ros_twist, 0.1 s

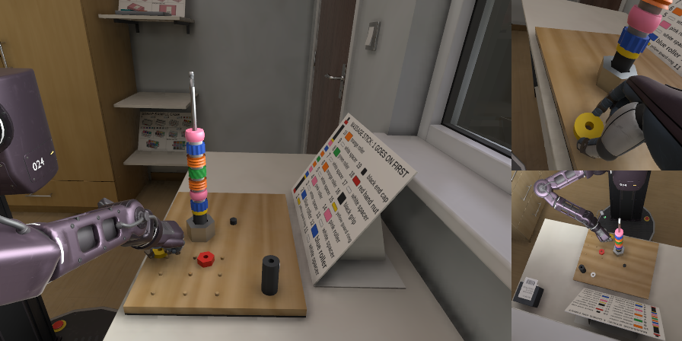R 348 -92 34, -23 32 -92, 82 57 0, 18, tips 13 17 104, 13 60 105, 5 36 60, -8 33 54, -18 33 48. Base. Camera 450 -653 472, 17 90 -41, 98 -17 2

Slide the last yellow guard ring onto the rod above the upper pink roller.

twist: {linear: {x: 0.003, y: 0.002, z: 0.051}, angular: {x: 0.00, y: 0.00, z: 0.00}}
gripper: {position: 0.003}
thumb: {thumb_x: 0.000, thumb_y: 0.000, thumb_z: 0.000}
index: {index_x: 0.000, index_y: 0.000, index_z: 0.000}
middle: {middle_x: 0.000, middle_y: 0.000, middle_z: -0.013}
ring: {ring_x: 0.000, ring_y: 0.000, ring_z: 0.000}
little: {little_x: -0.004, little_y: 0.000, little_z: -0.015}
cmd_vel: {linear: {x: 0.000, y: 0.000}, angular: {z: 0.00}}
